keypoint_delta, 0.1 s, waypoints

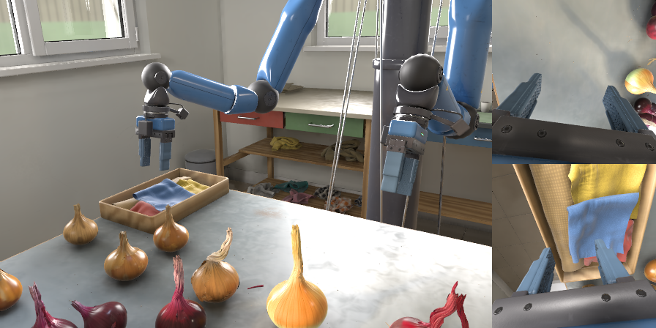R -253 341 1075, -10 99 -13, 84 1 -55, 60. L 282 309 772, -23 93 -30, -56 -38 -74, 90. Base. Camera 452, -1 31 95, 100 3 0

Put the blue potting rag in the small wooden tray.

R517499516497502510515502506 L500500500500502500500501500 B500500500
